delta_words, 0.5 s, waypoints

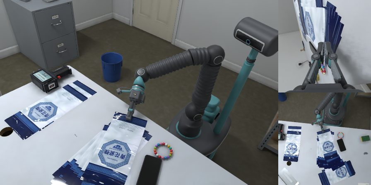R 4 780 705, -25 47 -85, 14 88 45, 2. Camera 1566, 4 66 75, 100 -7 0

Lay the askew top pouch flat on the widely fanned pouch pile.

R left 11 near 36 tipaway 0 close 1
